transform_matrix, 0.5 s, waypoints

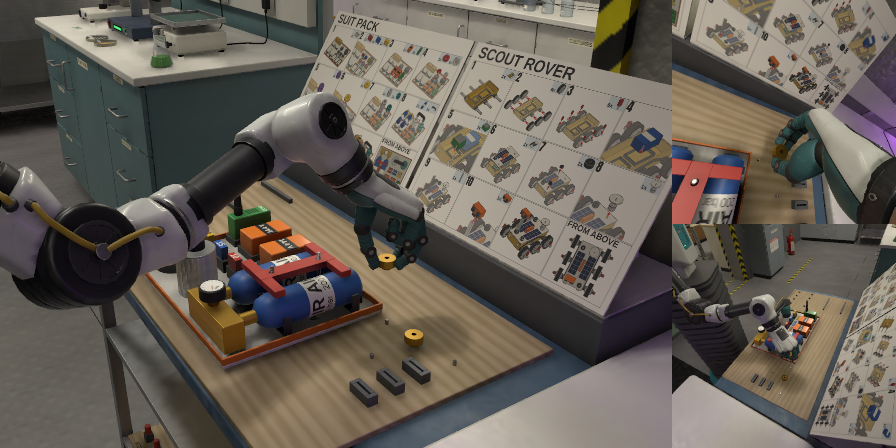R 532 -507 93, 0 0 -100, 67 -74 0, 17, tips 15 28 124, 24 61 125, 6 60 125, -10 43 56, -22 42 51. Base. Camera -265 -834 535, 81 41 -42, 45 -89 0
matrix: 0.743 0.669 -0.002 0.532 0.669 -0.743 -0.003 -0.507 -0.003 0.001 -1.000 0.093; gripper: 0.017; thumb: 0.015 0.028 0.124; index: 0.024 0.061 0.125; middle: 0.006 0.060 0.125; ring: -0.010 0.043 0.056; little: -0.022 0.042 0.051
base: 0.000 0.000 0.000

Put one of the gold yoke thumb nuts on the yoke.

matrix: 0.216 0.976 0.000 0.518 0.976 -0.216 -0.016 -0.470 -0.016 0.003 -1.000 0.109; gripper: 0.002; thumb: 0.016 0.044 0.119; index: 0.023 0.053 0.123; middle: 0.006 0.053 0.122; little: -0.021 0.042 0.051
